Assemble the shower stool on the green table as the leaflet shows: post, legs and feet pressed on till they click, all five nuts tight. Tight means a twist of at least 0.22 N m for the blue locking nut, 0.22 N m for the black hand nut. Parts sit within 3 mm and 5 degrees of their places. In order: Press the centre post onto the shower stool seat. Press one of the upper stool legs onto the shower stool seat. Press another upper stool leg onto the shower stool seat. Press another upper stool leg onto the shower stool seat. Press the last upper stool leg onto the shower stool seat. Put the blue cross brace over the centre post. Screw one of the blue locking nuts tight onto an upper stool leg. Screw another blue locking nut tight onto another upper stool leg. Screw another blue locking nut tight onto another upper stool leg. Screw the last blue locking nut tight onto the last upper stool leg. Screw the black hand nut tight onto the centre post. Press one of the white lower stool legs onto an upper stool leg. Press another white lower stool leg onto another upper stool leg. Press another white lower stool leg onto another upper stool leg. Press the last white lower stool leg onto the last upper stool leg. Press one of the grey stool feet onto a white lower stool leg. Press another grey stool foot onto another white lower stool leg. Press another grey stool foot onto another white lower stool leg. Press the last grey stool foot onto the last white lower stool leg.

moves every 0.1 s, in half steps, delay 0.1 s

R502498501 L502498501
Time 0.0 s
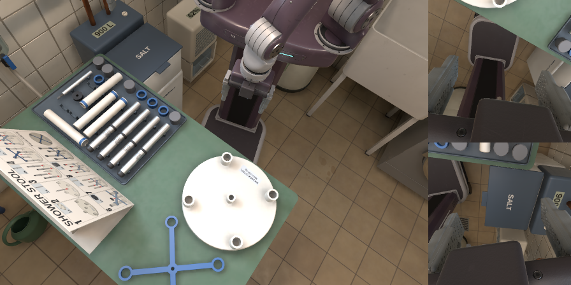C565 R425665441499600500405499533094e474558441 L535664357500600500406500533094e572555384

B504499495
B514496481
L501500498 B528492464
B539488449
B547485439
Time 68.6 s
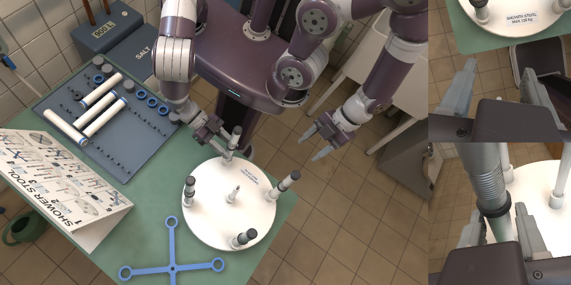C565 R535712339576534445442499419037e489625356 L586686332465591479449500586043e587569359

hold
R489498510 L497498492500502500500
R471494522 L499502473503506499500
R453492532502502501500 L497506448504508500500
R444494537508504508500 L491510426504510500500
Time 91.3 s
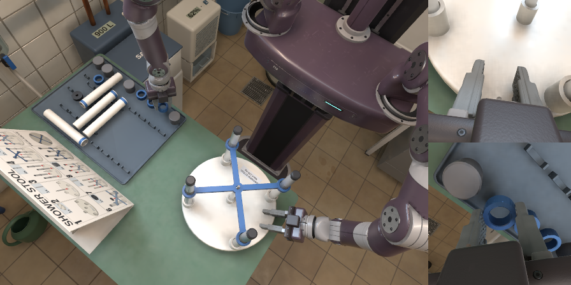C565 R475729391500600499405500470037e473602392 L561733291420555524529500596036e608632272

R528414447501428487500 L503510499
R535416437504428486500
R541424433506430487500
R545428432507432488500
R548432431509434491500
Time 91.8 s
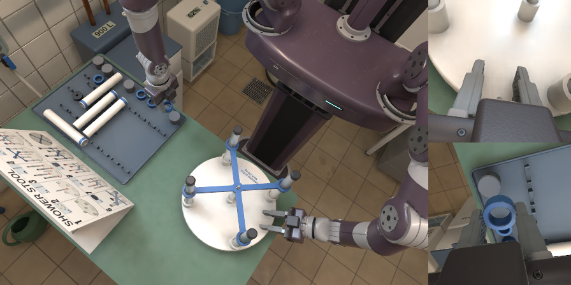C565 R481707377509599504440509421037e479581375 L561734291419554524529500596036e609634273

R549434430508436492500
R551438429507438494500
R555440430506440496500
R559440430504440495500
R561442431504442495500
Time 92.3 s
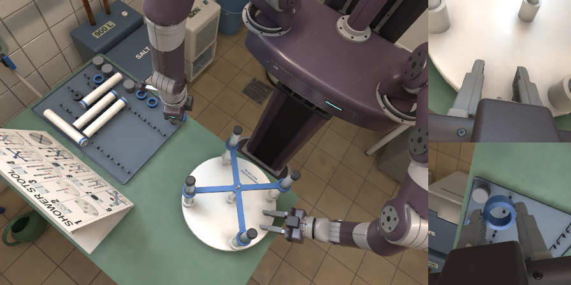C565 R493690358507598517493518402037e497565354 L561734291419554524528500596036e609634273

R565444432502444496500
R568446436500446496500
R573448438498446495500 L500508504
R577450440498446495500
R580454441496448494500
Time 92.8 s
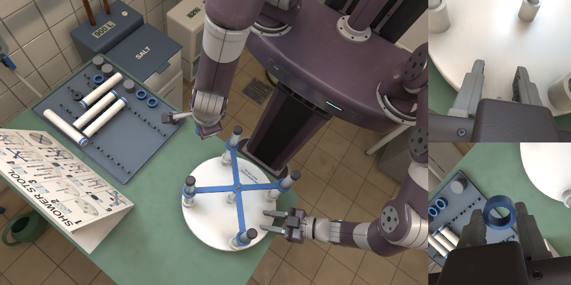C565 R508677341500598521538519410037e520553345 L561734290419554524528500596036e609634273

R585458446496450494500
R589460447494450493500
R592464449493450490500
R596468451491450490500
R599474454491452490500
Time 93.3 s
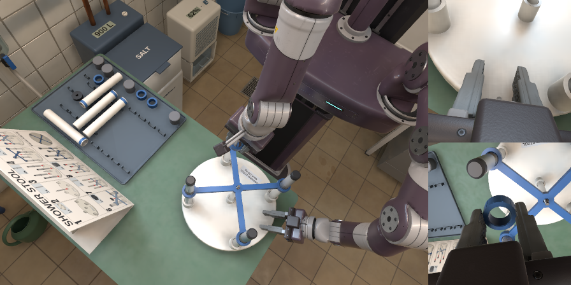C565 R533665325494599515579514440037e540545345 L561734291419554524529500596036e609634273

R601484455491452490500
R604494458490450489500
R599506463489450491500
R588520469489454491500
R570528474492462492500
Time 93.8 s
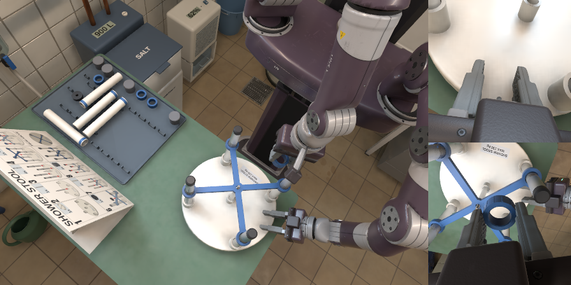C565 R559662313496600505598505480037e555545346 L562734291419554524528500596036e609634273

R548528484494472493500
R527520492495482496500
R512510497
R502502501
hold
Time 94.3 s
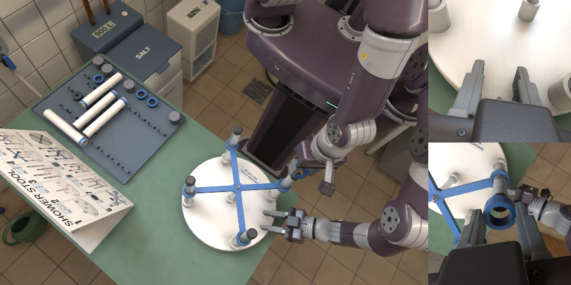C565 R571667309500600499600500502037e562550342 L562734290419554524528500596036e608634273

hold
hold
hold
R497500501
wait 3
R497508501
R498516499500498500500
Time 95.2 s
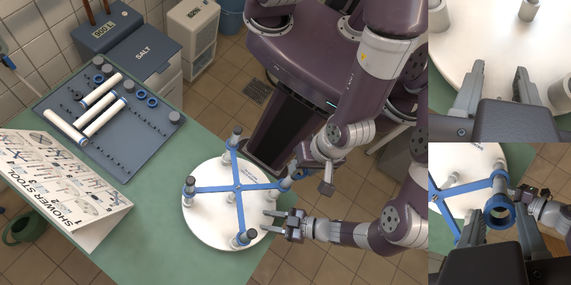C565 R571668309500600499600500502037e562550342 L562734290419554524528500596036e609634273

R498522499
R499524502
R499532502
R499542502
R498558504
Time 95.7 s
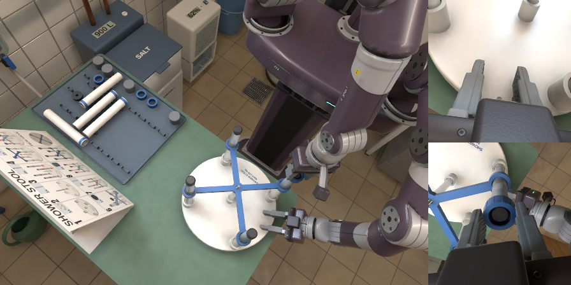C565 R571674309500600500600500503037e563554339 L562734290419554524528500596036e609634273

R497570501
R497568501
R498558504
R498542504
R499528502498500499500
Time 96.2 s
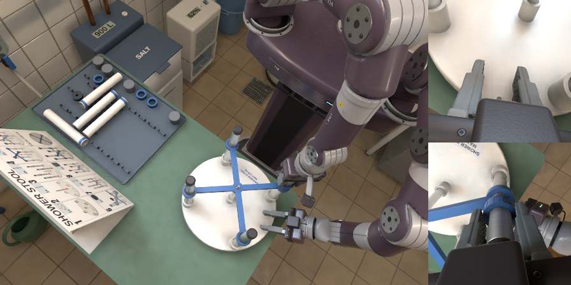C565 R571691309500600500600500503037e565568331 L562734290419554524528500596036e609634273

R499514502
R497506503498508499500
R497506503500546500500
R497506501500588500500
R499506502500610500500
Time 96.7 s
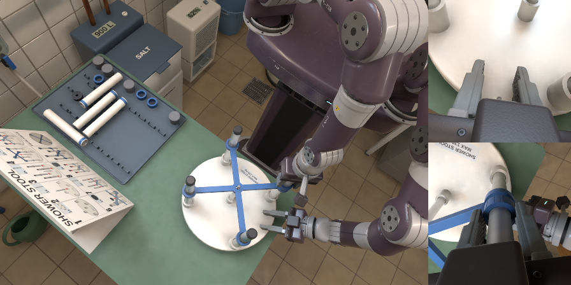C565 R571694309500600499599500490037e565570330 L562734291419554524528500596036e608634273

R499506502500614500500
R499506502501614498500
R499506502501614498500
R499506502500614500500
R499504502500614500500
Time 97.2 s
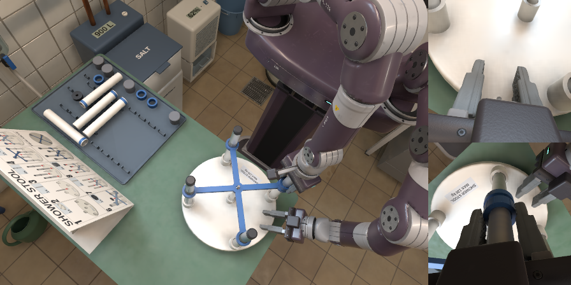C565 R571694309500600499544499410037e565571330 L562734291419554524528500596036e609634273

R499504502500614500500
R497504501500614500500
R497504501500614500500e501502492 Le497504501
R500504500500614500500
R498504499500614500500
